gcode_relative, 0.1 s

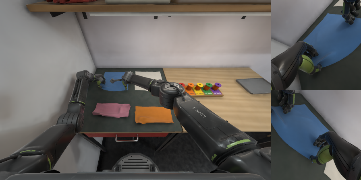R 654 85 837, 6 1 -100, 97 24 6, 38, tips 14 17 124, 21 69 125, 4 72 125, -13 67 122, -27 69 110. L 665 281 836, 5 -2 -100, -97 25 -5, 34, tips 15 -21 124, 21 -68 125, 4 -73 125, -12 -68 122, -28 -71 110. Base. Head 0 49. Camera 100 1 1415, 66 0 -75, 0 -100 0

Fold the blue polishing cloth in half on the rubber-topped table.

T1 G91 G1 X0.0 Y0.0 Z0.0 A0.0 B0.0 C0.0 S22.5
T1 M100 (thumb) -0.1 -5.9 1.0
T1 M100 (index) 0.0 5.3 0.2
T1 M100 (middle) 0.3 2.3 0.2
T1 M100 (ring) 0.0 6.7 0.0
T1 M100 (little) 0.0 6.7 0.0
T2 G91 G1 X0.0 Y0.0 Z0.0 A0.0 B0.0 C0.0 S36.2
T2 M100 (index) -0.1 -1.7 -0.2
T2 M100 (ring) 0.0 -5.3 0.0
T2 M100 (little) 0.0 -5.4 0.0
